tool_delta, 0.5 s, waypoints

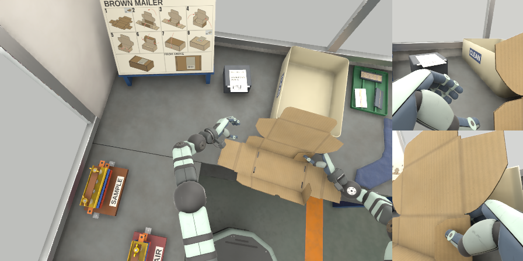R 451 961 223, -90 33 28, 20 -25 95, 0, tips 17 38 101, 15 53 105, 4 47 103, -10 48 102. L 163 923 325, 80 60 -6, -17 12 -98, 44, tips 13 -11 105, 18 -68 105, 4 -67 105, -10 -68 102. Base. Camera 1827, 0 94 33, 100 0 0

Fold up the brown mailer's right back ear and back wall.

R505494512502500499500t491519489i501478490m500497499r500500500 L500500500500500500501t500500500i500499500m500500500r500500500 B507498489
